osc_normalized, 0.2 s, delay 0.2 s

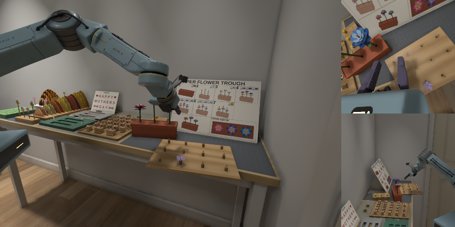R 756 -24 938, 57 43 -70, 59 -80 -1, 39. Camera 538 -556 1084, 33 91 -26, 94 -34 2

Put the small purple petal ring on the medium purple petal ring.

[-0.060, -0.238, -0.154, -0.023, 0.037, -0.106, -0.08]
